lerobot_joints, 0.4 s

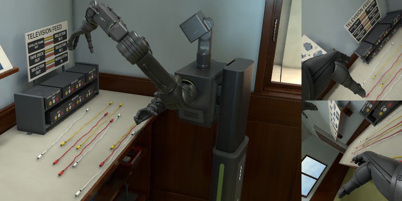R joints 28 50 -61 111 146 -40 -1, 334 -12 106, -64 76 10, 75 65 -15, 81, tips 13 -10 103, 18 89 104, 3 90 105, -11 90 102, -24 88 86. L joints 160 41 -132 88 116 -73 33, 514 250 473, 0 0 -100, -100 0 0, 81, tips 13 10 103, 18 -89 104, 3 -90 105, -11 -90 102, -24 -88 86. Torso joints 674. Base. Camera -536 1600 892, 43 -83 -36, -88 -48 3
{"right_j1.pos": 27.9, "right_j2.pos": 49.6, "right_j3.pos": -60.8, "right_j4.pos": 111.2, "right_j5.pos": 146.3, "right_j6.pos": -40.0, "right_j7.pos": -0.7, "right_grip.pos": 100, "right_thumb_x.pos": 12.6, "right_thumb_y.pos": -10.4, "right_thumb_z.pos": 103.3, "right_index_x.pos": 17.7, "right_index_y.pos": 89.0, "right_index_z.pos": 104.3, "right_middle_x.pos": 3.3, "right_middle_y.pos": 89.6, "right_middle_z.pos": 105.3, "right_ring_x.pos": -10.5, "right_ring_y.pos": 89.9, "right_ring_z.pos": 102.2, "right_little_x.pos": -23.6, "right_little_y.pos": 87.9, "right_little_z.pos": 85.8, "left_j1.pos": 159.9, "left_j2.pos": 41.3, "left_j3.pos": -132.4, "left_j4.pos": 87.8, "left_j5.pos": 116.0, "left_j6.pos": -73.4, "left_j7.pos": 33.5, "left_grip.pos": 100, "left_thumb_x.pos": 12.6, "left_thumb_y.pos": 10.3, "left_thumb_z.pos": 103.3, "left_index_x.pos": 17.7, "left_index_y.pos": -89.0, "left_index_z.pos": 104.3, "left_middle_x.pos": 3.3, "left_middle_y.pos": -89.5, "left_middle_z.pos": 105.2, "left_ring_x.pos": -10.5, "left_ring_y.pos": -90.1, "left_ring_z.pos": 102.1, "left_little_x.pos": -23.7, "left_little_y.pos": -87.9, "left_little_z.pos": 85.7, "t1.pos": 674.1, "forward.pos": 0.0, "left.pos": 0.0, "turn_left.pos": 0.0}

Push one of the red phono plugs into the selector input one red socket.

{"right_j1.pos": 26.6, "right_j2.pos": 50.0, "right_j3.pos": -60.3, "right_j4.pos": 111.6, "right_j5.pos": 147.0, "right_j6.pos": -39.6, "right_j7.pos": -1.5, "right_grip.pos": 100, "right_thumb_x.pos": 12.5, "right_thumb_y.pos": -10.3, "right_thumb_z.pos": 103.3, "right_index_x.pos": 17.8, "right_index_y.pos": 89.0, "right_index_z.pos": 104.3, "right_middle_x.pos": 3.3, "right_middle_y.pos": 89.6, "right_middle_z.pos": 105.3, "right_ring_x.pos": -10.6, "right_ring_y.pos": 89.9, "right_ring_z.pos": 102.2, "right_little_x.pos": -23.7, "right_little_y.pos": 87.8, "right_little_z.pos": 85.8, "left_j1.pos": 159.9, "left_j2.pos": 41.3, "left_j3.pos": -132.4, "left_j4.pos": 87.7, "left_j5.pos": 116.0, "left_j6.pos": -73.4, "left_j7.pos": 33.5, "left_grip.pos": 100, "left_thumb_x.pos": 12.6, "left_thumb_y.pos": 10.3, "left_thumb_z.pos": 103.3, "left_index_x.pos": 17.7, "left_index_y.pos": -89.0, "left_index_z.pos": 104.3, "left_middle_x.pos": 3.3, "left_middle_y.pos": -89.5, "left_middle_z.pos": 105.2, "left_ring_x.pos": -10.5, "left_ring_y.pos": -90.1, "left_ring_z.pos": 102.1, "left_little_x.pos": -23.7, "left_little_y.pos": -87.9, "left_little_z.pos": 85.7, "t1.pos": 674.0, "forward.pos": 0.0, "left.pos": 0.0, "turn_left.pos": 0.0}
